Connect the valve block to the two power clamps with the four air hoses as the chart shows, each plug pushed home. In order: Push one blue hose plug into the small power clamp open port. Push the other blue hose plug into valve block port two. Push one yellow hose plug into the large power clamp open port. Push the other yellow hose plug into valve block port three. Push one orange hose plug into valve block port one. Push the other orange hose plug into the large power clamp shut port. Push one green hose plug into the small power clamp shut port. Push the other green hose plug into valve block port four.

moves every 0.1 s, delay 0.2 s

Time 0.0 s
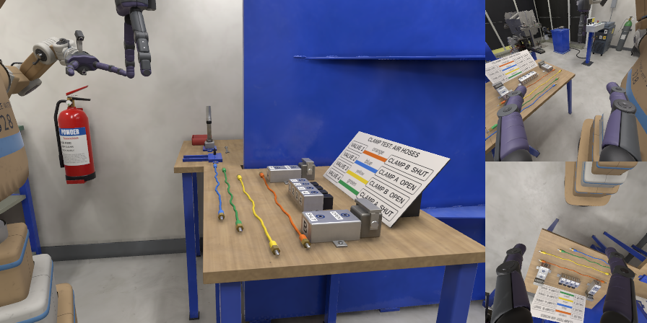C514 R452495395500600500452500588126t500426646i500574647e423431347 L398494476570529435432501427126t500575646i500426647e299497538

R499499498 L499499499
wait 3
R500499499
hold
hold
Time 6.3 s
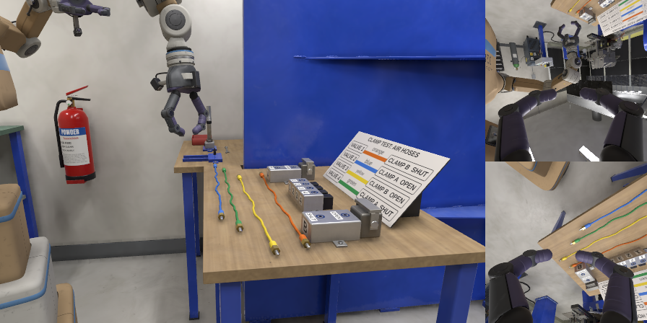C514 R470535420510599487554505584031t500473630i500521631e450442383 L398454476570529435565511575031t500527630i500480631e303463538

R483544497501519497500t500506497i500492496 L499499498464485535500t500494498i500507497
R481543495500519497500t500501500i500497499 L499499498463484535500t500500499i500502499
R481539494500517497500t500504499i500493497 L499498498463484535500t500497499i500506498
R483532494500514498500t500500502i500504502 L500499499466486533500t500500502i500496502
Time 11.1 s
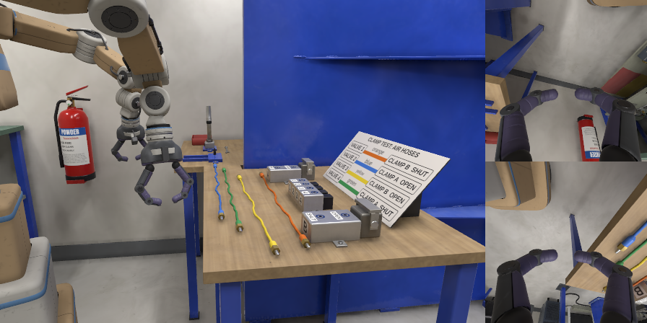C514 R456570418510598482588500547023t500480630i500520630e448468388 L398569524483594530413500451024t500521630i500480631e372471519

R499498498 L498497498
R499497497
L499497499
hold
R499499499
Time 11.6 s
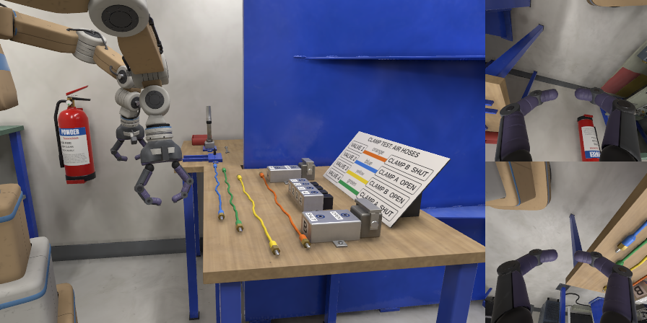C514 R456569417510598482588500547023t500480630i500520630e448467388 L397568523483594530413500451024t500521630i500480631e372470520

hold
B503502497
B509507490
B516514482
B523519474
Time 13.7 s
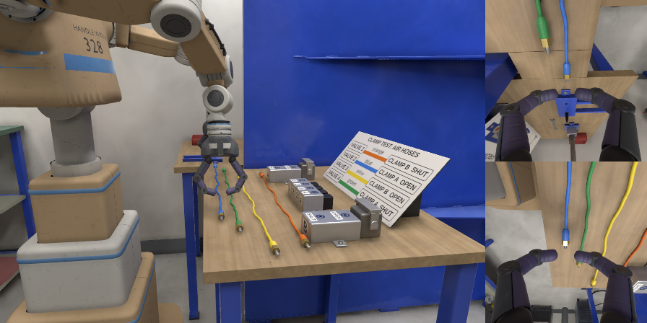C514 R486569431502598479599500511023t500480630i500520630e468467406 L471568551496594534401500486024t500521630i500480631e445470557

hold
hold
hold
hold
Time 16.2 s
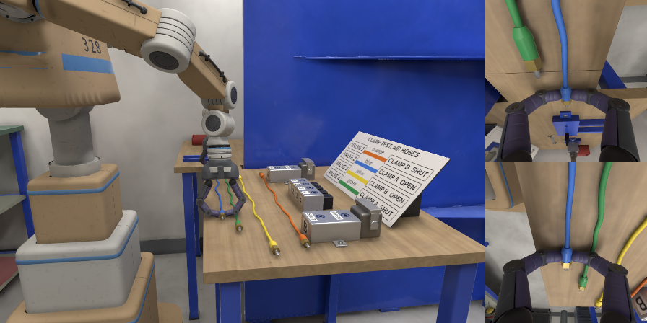C514 R486584431503598480599499512009t500488628i500513629e463482408 L470584551496594534401500487009t500513628i500488629e444480552

hold
hold
hold
hold
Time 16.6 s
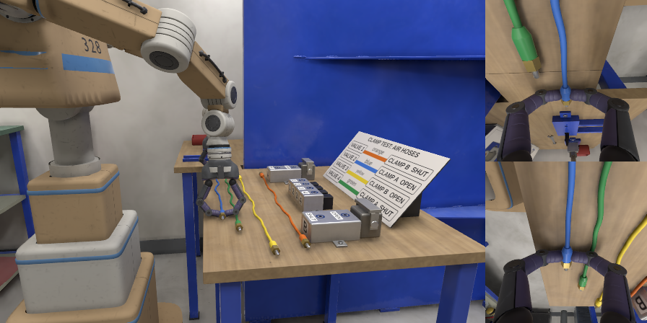C514 R486584431503598480599499512008t500488628i500513629e463482408 L470584551496594534401500487008t500512628i500487629e444480552

hold
R497497499502500500500 L499495499498500498500
R498492499505500499500 L499491498495500496500
R499486499509500497500 L500485498493500493500t500486492i500523485
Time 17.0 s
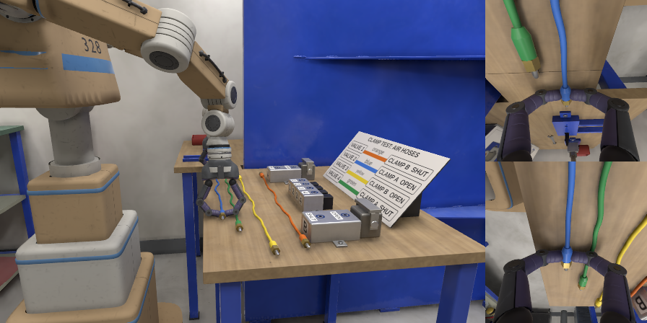C514 R486584431503598480599499512008t500489628i500513629e464482407 L470584551496594534401501487008t500512628i500487629e444480554

R500481499512501495500t500514492i500477486 L501481498491500490500t500490494i500518489
R500479499514502495500t500511494i500481490 L502478496488499488500t500493496i500513493
R501478499515502495500t500507496i500486493 L503478495487498488500
R502478500516502494500t500507496i500486493 L505478494486498487500t500491495i500516491
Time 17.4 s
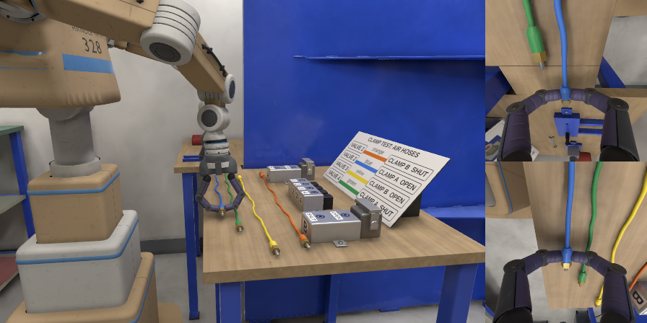C514 R486578431509599493599492511008t500488628i500513629e468477391 L471578550508597523402511486009t500512629i500487629e438474567

R503480500516503494500t500509495i500483491 L506480492486498487500t500489494i500518489
R503481500516503494500t500511493i500481488 L507480490486497487500t500487492i500520487e476493526
R503482501516504494500t500510494i500484490 L508481489486496487500t500486491i500523485e477495522
R504483502516504494500t500511493i500481489 L509483488486496488500t500485489i500525482
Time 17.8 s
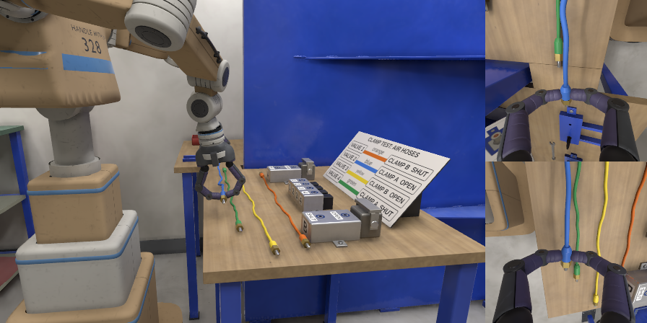C514 R488570432517597515598482504009t500488629i500513630e467474372 L474569547526597505406526480009t500512629i500487630e428470581

R504485502516505494500t500513492i500479487 L510485487486496488500
R505486503517505494500t500511493i500481489 L511485486485495488500t500485490
R505487503517506494500t500513492i500479487 L511486485485494488500
R505488504516506494500t500515490i500477484e485507476 L511487483485494488500
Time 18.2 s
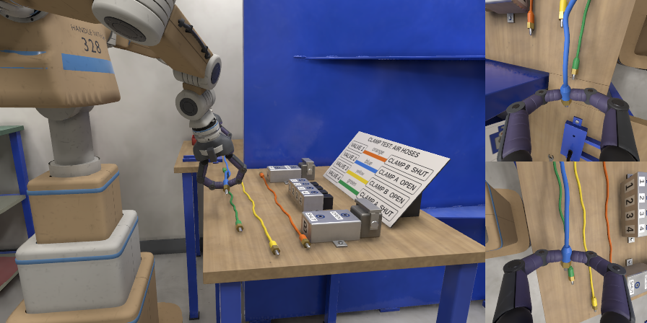C514 R490563434527590535596474492008t500488629i500512630e461476358 L479563542542590489413537468008t500512628i500488629e419471588

R506488505516506495500t500516489i500475482 L511489482485493489500
R506490506516507495500 L511490481485493489500
R506491507516508495500 L511491481485493490500
R505492508517508495500t500514491i500477485 L511492479485492490500
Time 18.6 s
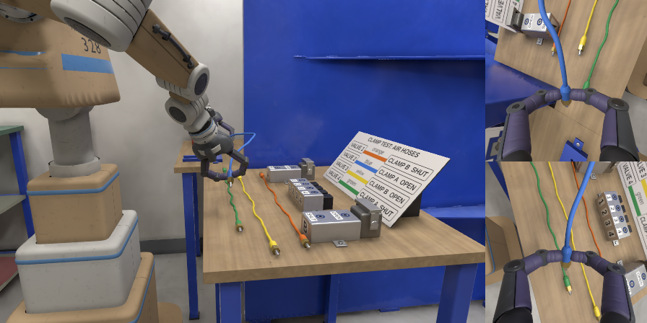C514 R493558436537578551593471478008t500488629i500512630e455479349 L485558534558578476423542451008t500512629i500488629e413475590

R505492509517508495500t500516489i500475482 L511493478485491491500
R505494509516508495500 L510494478485491492500e504517491
R505494511516508496500 L510494478485490492500
R505495514516508496500 L509495477485490493500
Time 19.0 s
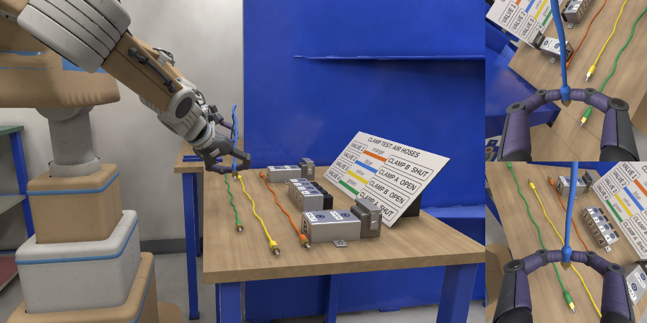C514 R496555440548562562588473460008t500488629i500512630e450487346 L490554526570564469436539434008t500512629i500488629e413482588

R504496514516509496500 L508496477485490494500
R503497515516509497500 L506497476485489495500
R503497516516509498500 L506497476485489495500
R502498518515509498500e495525521 L505498476485489496500
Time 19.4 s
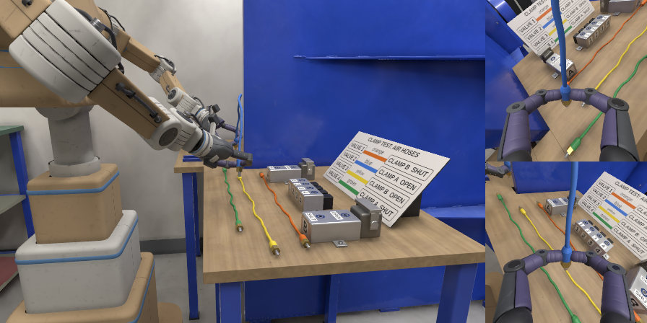C514 R499553446558545568581480444008t500488629i500512630e446497350 L495552516580550468450528418008t500512629i500488629e414491582

R501498518514509498500 L504498477486489496500
R500498517513508499500 L502498480488490497500e505522476
R499498515512507499500t500514491i500477485 L501498483489491498500t500487492i500523485
R499498512509505499500t500516489i500475482 L500498486492493499500i500522485
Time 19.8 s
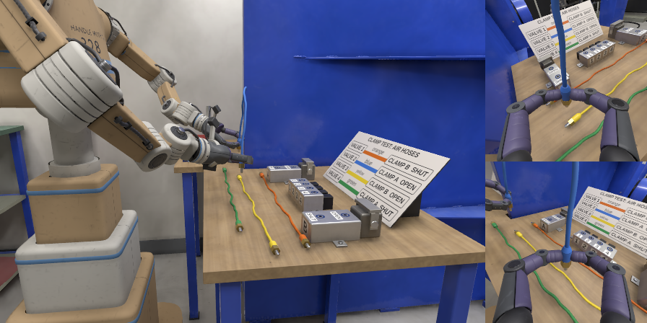C514 R500552453567529568573492432008t500488629i500512630e443506358 L498552507588539472465512407008t500512629i500488629e416502573

R498499509506504500500t500514490i500477484 L499500489494494499500t500489493i500520487
R498499505503502500500t500511493i500482488 Lt500492496i500515492
Rt500508496i500487493 L499499498t500494497i500512494
Rt500507496i500488493
